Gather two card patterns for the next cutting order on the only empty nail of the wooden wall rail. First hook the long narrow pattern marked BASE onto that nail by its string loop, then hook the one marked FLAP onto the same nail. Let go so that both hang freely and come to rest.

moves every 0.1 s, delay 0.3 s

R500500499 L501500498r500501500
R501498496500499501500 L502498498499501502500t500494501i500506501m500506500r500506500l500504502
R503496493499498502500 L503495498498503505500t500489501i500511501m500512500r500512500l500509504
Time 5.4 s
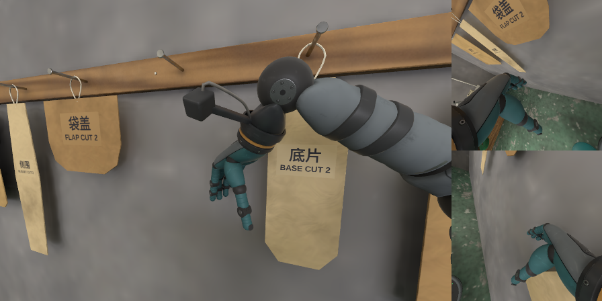C507 R501536317500600500450500587096t515488623i521606624m504606625r487607622l472604602e573519285 L409525292500600500550500413096t515512623i521394624m504394625r487393622l472396602e415517218

R506493487497496504500 L507490497497505510500t500489501i500512501m500512500r500512500
R508489480496493507500 L511484496495508516500t500488500i500512500m500512500r500512500
R512486473496491509500 L514480495493511522500t500488500i500511500m500512500r500512500l501505503
R516483467495490511500 L516478494492513525500t500488500i500511500m500512500r500512500l501510503
R518481462496490513500 L516477494491514527500t500488500i500511500m500512500r500512500l500515503
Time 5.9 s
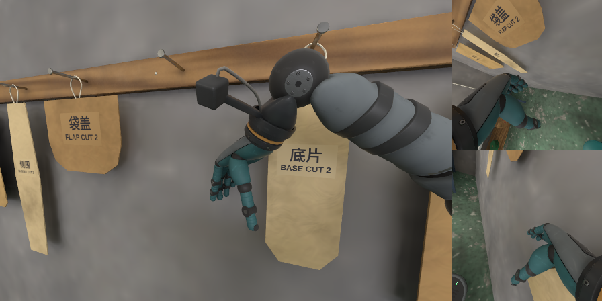C507 R503533312493600496445500583096t515488623i521606624m504606625r487607622l472604602e576521284 L411520291484599495542502409076t515499624i521409626m504408625r488408622l472404606e420514220

R520481460497490513500 L514478494491514528500t500499500i500502500m500503500r500505500l500510501e520488498
R522481459499491513500 L513480493492514527500t500492499i500504499m500502499r500505500l500508500
R523481458501492513500 L512482492492514527500t500499500i500504500m500503500l500501500
R525482457502494512500 L511484492492515527500t500496500i500505500m500505500r500503500l500503500
R526483457504495511500e512514494 L510485492493515527500i500501500m500500501
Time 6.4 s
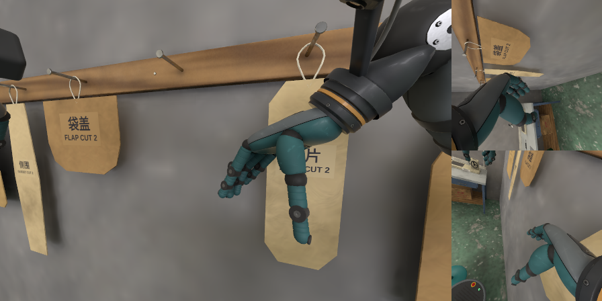C507 R513523291471595488431489572096t515488623i521606624m504606625r487607622l472604602e587530281 L417507288436576491516501401050t515486624i521421625m504420625r488422622l472420609e430508219

R527484457506495511500 L509487492493515527500t501486498i500506499m500502499
R528485458507496510500 L508489492493516526500t500498500i500501500m500502500e490503489
R527487461507497509500 L507490492493517526500t500495500i500503500m500503500e482508493
R523489466507498508500 L506493492494517526500t499505501i500498501m500501501e478512495
R518492475506499505500 L505495493495517526500i500498500e477513492
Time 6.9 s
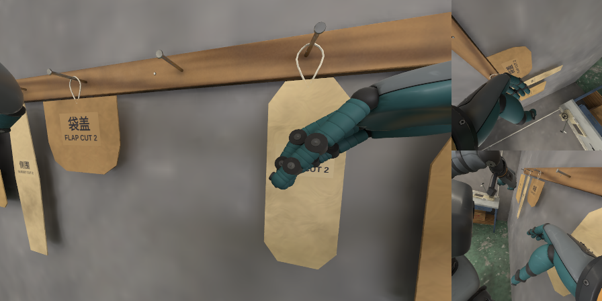C507 R527513269452587493430466563096t515488623i521606624m504606625r487607622l472604602e594537276 L422497286406533507488488401034t516476624i521428625m504425625r488425622l472423609e429507213

R512495483504499503500 L505498493495517526500e476515492
R506497490502499502500 L505501494495517526500e475518492
L506503496496518525500
L508507498498519525500
R499500498 L510510499499519526500
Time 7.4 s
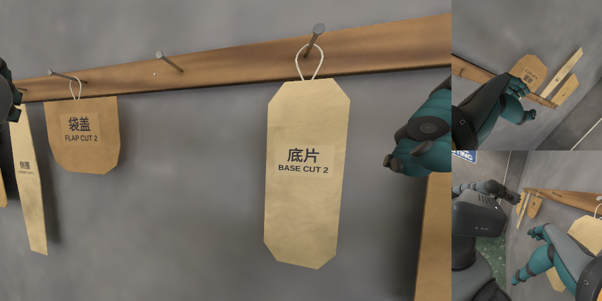C507 R536509257443582499432454557096t515488623i521606624m504606625r487607622l472604602e596539273 L426494284409485538468466411039t515480624i521426625m504426626r488425622l472423609e416515209

L514513502500518526500
L519515505502517526500
L525517509505516526500
L530517512507514527500
L536515515509512527500
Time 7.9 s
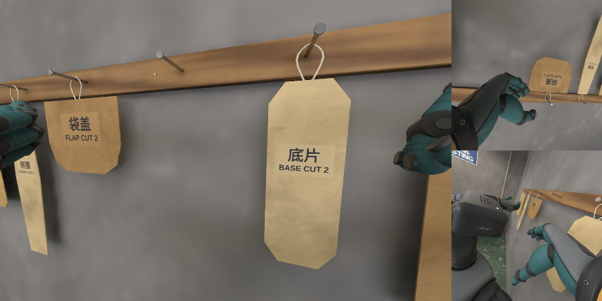C507 R536509257443582499432454557096t515488623i521606624m504606625r487607622l472604602e597538273 L435498287445447565462447425040t515480624i521425625m504426626r488425622l472423609e404528202

L541513516510510527500e500500524
L544510516511507528500e505495530
L546507516512505528500e510493536
L546504516513504528500e514492537
L546500516513502528500
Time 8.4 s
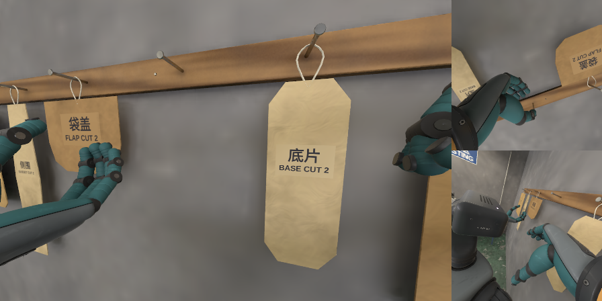C507 R536509257443582499432454557096t515488623i521606624m504606625r487607622l472604602e597539273 L458505295495420560476443422040t515480624i521425625m504426626r488425622l472423609e402531212

L546498515512500528500
L547496514511499528500
L547493514511498527500
L547492514511497527500
L544492514510496525500
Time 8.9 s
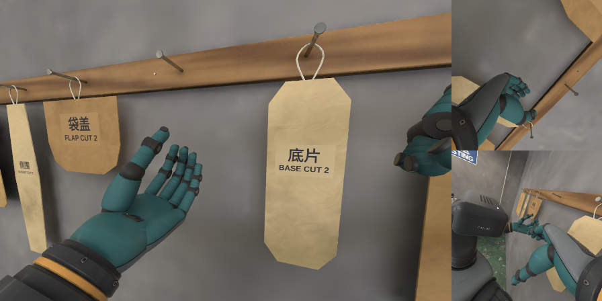C507 R536509257443582499432454557096t515488623i521606624m504606625r487607622l472604602e597538272 L486505304542419541502456410040t515480624i521425625m504426626r488425622l472423609e414524231

L539491516508496522500e537480507
L531492519506496517500
L523495522504497511500
L515497524502499505500
L508498523
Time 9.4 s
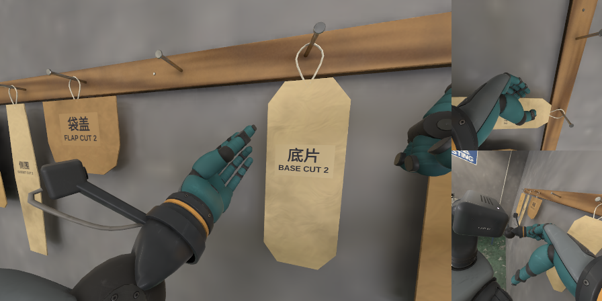C507 R536509257443582499432454557096t515488623i521606624m504606625r487607622l472604602e596538272 L510502314572438531523478405040t515480624i521425625m504426626r488425622l472423609e432514238

L504499518
L502499511
L501499504
hold
hold
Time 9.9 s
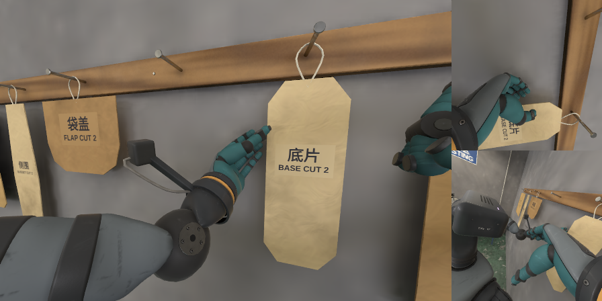C507 R536509257443582499432454557096t515488623i521606624m504606625r487607622l472604602e596538272 L516502326574441531524481405040t515480624i521425625m504426626r488425622l472423609e440517245

hold
L499499499
hold
hold
R499500497
hold
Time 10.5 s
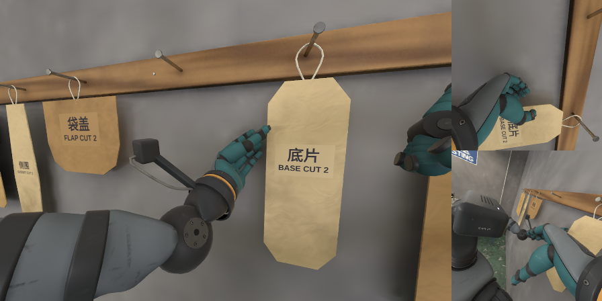C507 R536509257443582499432454557096t515488623i521606624m504606625r487607622l472604602e596538272 L516502326574441531524481405040t515480624i521425625m504426626r488425622l472423609e440517246

R499499497
hold
hold
L501499498501501500500t500496500i500503500m500504499r500504500l500503500
L503497497502503500500t500495500i500504500m500506499r500505500l500504500
L507496497504506500500t500495500i500504500r500505500l500504500
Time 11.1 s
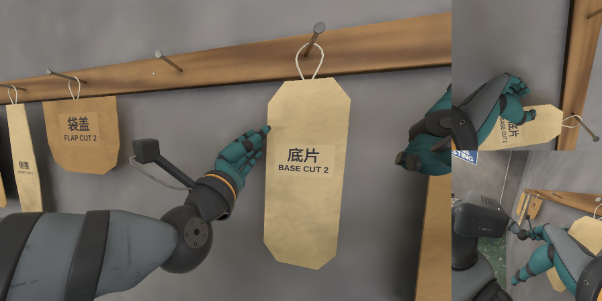C507 R536509257443582499432454557096t515488623i521606624m504606625r487607622l472604602e596538272 L516502326574440531524481405040t515480624i521425625m504426626r488425622l472423609e440517246

L510494497505509500500t500495500i500504500m500505500r500505500l500505500
L513494497506511499500t500496500i500504500m500504500r500505500l500505500
L514493496507512499500t500496500i500504500m500504500r500505500l500505500
L511494496507510499500t500495500i500504500m500504500r500505500l500505500e498529522
L508495497506508499500i500504500m500504500r500505500l500505500
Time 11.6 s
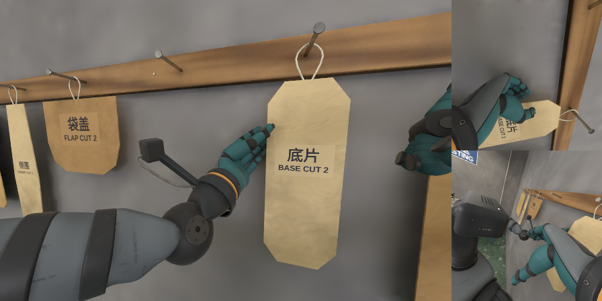C507 R536509257443582499432454557096t515488623i521606624m504606625r487607622l472604602e596538272 L520499325577439519514487402027t515474625i521431625m504433625r488432622l472429609e439523252

L505496498505506500500t500496500i500504500m500504500r500505500l500506500
L503498498505504500500t500495500i500504500m500504500r500505500l500506500
L501499498504503499500t500495500i500504500m500504500r500505500l500506500
L499500499503502499500t500495500i500505500m500504500r500505500l500506500e502507505
L499500499503502500500t500495500i500505500m500504500r500505500l501506500
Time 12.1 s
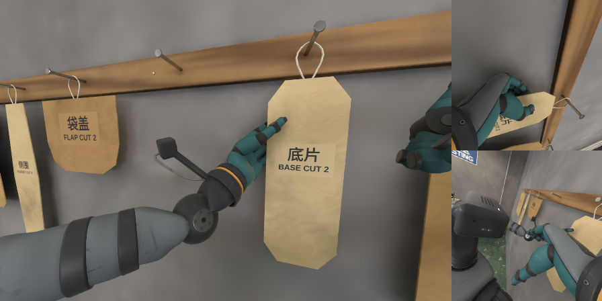C507 R536509256443582499432454557096t515488623i521606624m504606625r487607622l472604602e596538272 L526497324577437499497498400014t515468625i521437625m504439625r488440622l472438609e438534260

L499500499503502500500t500495500i500505500m500504500r500505500l501505500
L500499498503502499500t500495500i500505500m500505500
L500499498503502499500t500499500i500502500m500505500
L500497498503502498500t500492497i500503498m500500499r500502500l500501500
L499495497502501496500t501485494i500506497m500500498
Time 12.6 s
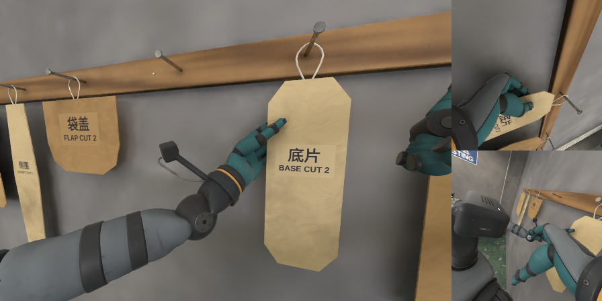C507 R536509256443582499432454557096t515488623i521606624m504606625r487607622l472604602e596538272 L526497324577436492493504400001t515461625i521444626m504446625r488448622l473446610e439538262

L499493497500501495500t502481492i499508496m500502498
L500492496499501494500r500503498
L500493496499500495500t501485494i499510496
L500494497499500496500
L499496497500500498500r501502499
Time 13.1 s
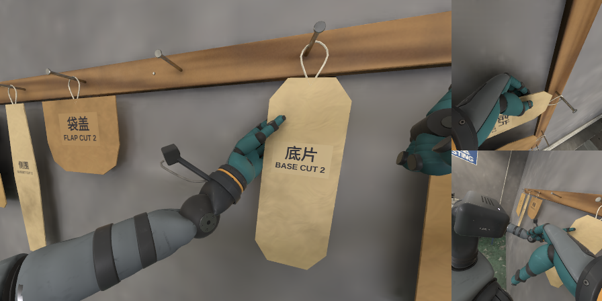C507 R536509256443582499432454557096t515488623i521606624m504606625r487607622l472604602e596538272 L526495324572432488491508401000t516458624i521444625m504446625r487449622l473448610e441541264

hold
hold
hold
L500499498
L500499497
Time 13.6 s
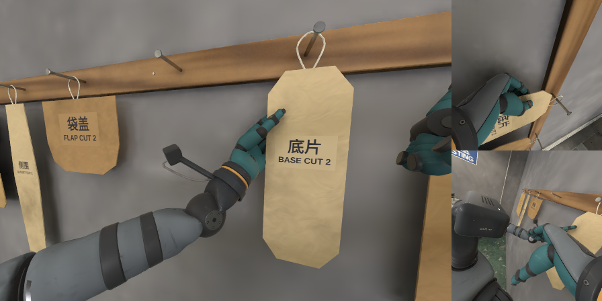C507 R535509256443582499432454557096t515488623i521606624m504606625r487607622l472604602e596538272 L526493324569429489491507401000t516458624i521443625m504446625r488450621l473448610e442541264

L499499495
L498499492500499499500
L496499487
L495498483501498500500
L494498478501498500500
L493499475501498499500
L492499474501498499500
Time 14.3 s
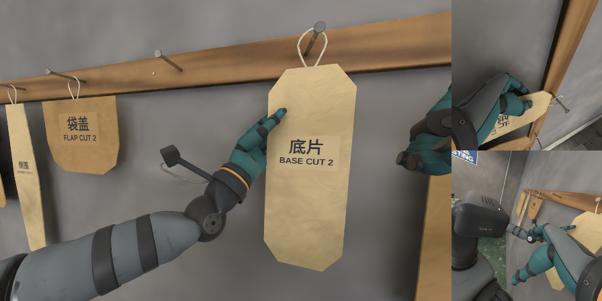C507 R535509256443582499432454557096t515488623i521606624m504606625r487607622l472604602e596538272 L525492320569428490492507401000t516458624i521443625m504446625r488450621l473448610e438539262

L490499474501497500500
L484499480501498500500
L477500487501499499500e481498488
L467500497501499499500e477505489
L461499504
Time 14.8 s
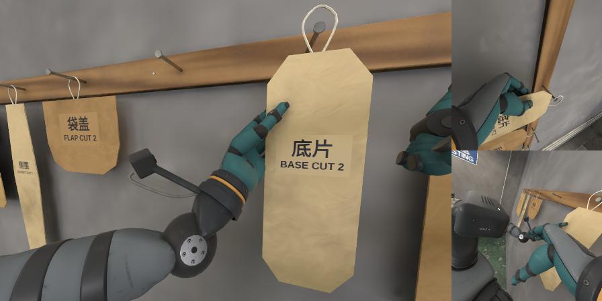C507 R536509256443582499432454557096t515488623i521606624m504606625r487607622l472604602e596538272 L520492308569428492497508400000t516458624i521443625m504446625r488450621l473448610e430534256

L456499509
L453500512
L452500513
L453499513e481523492
L453499513e484519491
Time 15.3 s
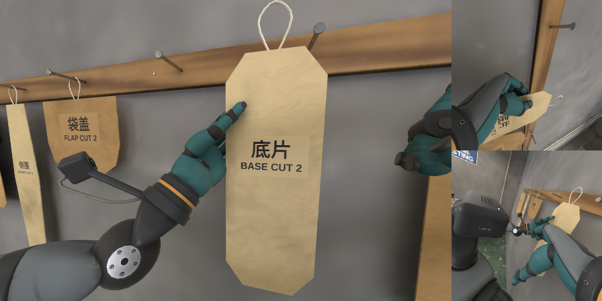C507 R536509257443582499432454557096t515488623i521606624m504606625r487607622l472604602e596538272 L500492310569428493499509400000t516458624i521443625m504446625r488450621l473448610e415542250

L453500513e488512491
L453500513e491501489
L454499512
L459499510
L466500508t500486494i500511496
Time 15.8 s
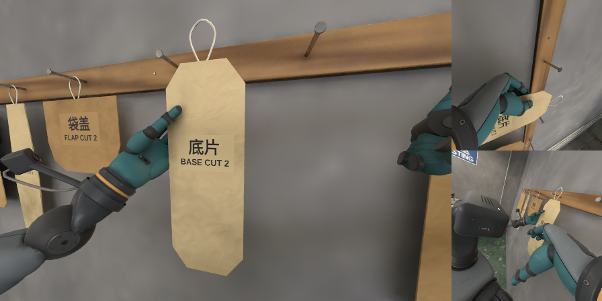C507 R536509257443582499432454557096t515488623i521606624m504606625r487607622l472604602e596538272 L474492318569428493499509400000t516458624i521443625m504446625r488450621l473448610e407549244

L476499505
L485499503
L493499500
hold
hold
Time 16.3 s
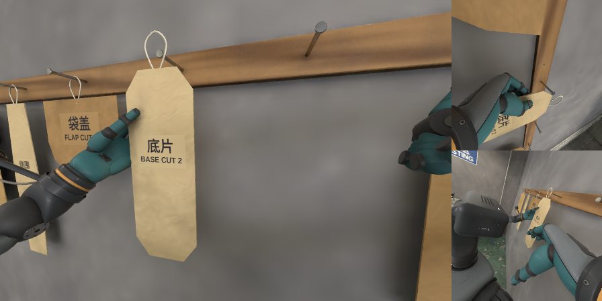C507 R536509257443582499432454557096t515488623i521606624m504606625r487607622l472604602e597538272 L455492324569428493499509400000t515458624i521444625m504447625r488450621l473448610e406546241

hold
hold
L498499497
hold
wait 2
L501499499
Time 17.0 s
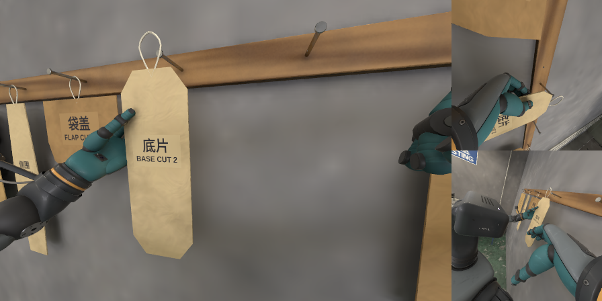C507 R536509257443582499432454557096t515488623i521606624m504606625r487607622l472604602e597538272 L454492324569428493499509400000t515458624i522444625m504447625r488450621l473448610e406546241

L501500501500501500500
L501500504
L502500507500502500500
L504500511
L505499514500501500500
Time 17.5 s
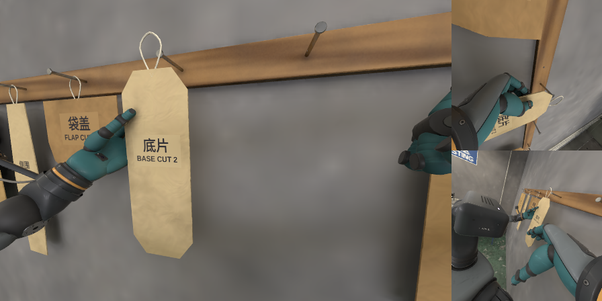C507 R536509257443582499432454557096t515488623i521606624m504606625r487607622l472604602e597538272 L454492326569428492498509400000t515458624i522444625m504447625r488450621l473448610e407546242

L506500517
L505500518
L504502517
L504504514
L503506510
